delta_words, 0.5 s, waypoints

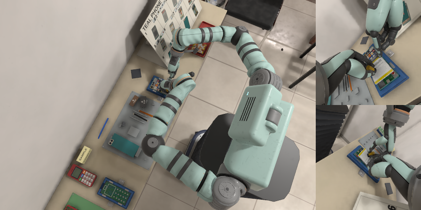R 71 1211 540, 0 100 0, -47 0 -88, 0, tips 27 68 75, 18 89 104, 4 33 53. L 46 1211 446, 11 99 -5, 91 -12 -41, 3, tips 11 -31 104, 22 -48 105, 4 -47 105. Base. Camera 1257, 0 96 29, 100 0 0

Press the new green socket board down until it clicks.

R right 0t500501499i500501500m500500500 L left 2 down 6 tipaway 3 tipright 2 close 3t503489496i497508497m501504498
